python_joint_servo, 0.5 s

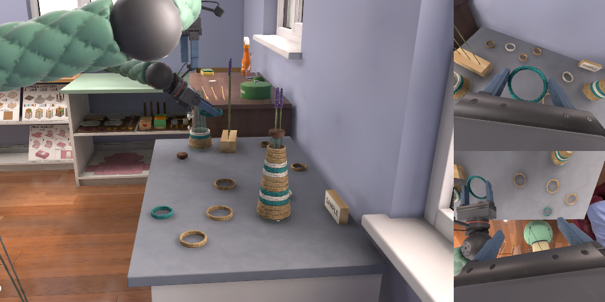R joints 104 28 -85 99 -76 99 -107, 740 -2 414, 0 0 -100, 0 -100 0, 110. L joints 85 49 -91 117 31 -67 -103, 852 167 226, 82 -6 -57, -8 -100 0, 78. Torso joints 628. Base. Camera 462 -1205 574, 29 90 -33, 95 -31 0
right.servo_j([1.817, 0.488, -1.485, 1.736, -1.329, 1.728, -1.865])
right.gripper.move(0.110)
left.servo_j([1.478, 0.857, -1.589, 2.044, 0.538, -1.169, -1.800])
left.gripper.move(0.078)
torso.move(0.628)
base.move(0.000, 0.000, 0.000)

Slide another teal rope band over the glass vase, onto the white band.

right.servo_j([1.817, 0.489, -1.485, 1.736, -1.329, 1.728, -1.867])
left.servo_j([1.525, 1.043, -1.568, 2.024, 0.665, -1.028, -1.963])
left.gripper.move(0.068)
